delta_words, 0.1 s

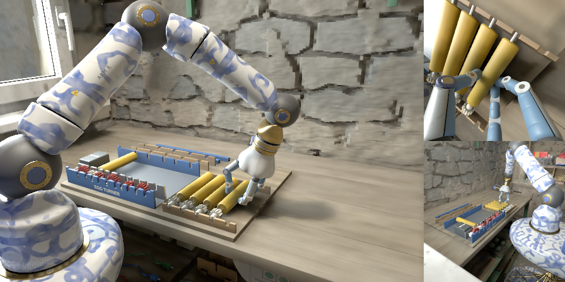R 62 399 737, -33 92 20, 80 39 -46, 18, tips 0 -33 147, 4 7 146, -8 7 144. Base. Camera 433, -1 32 95, 100 3 0

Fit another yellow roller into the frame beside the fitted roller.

R up 4 close 15t500518494i487485489m510490493 B500500500
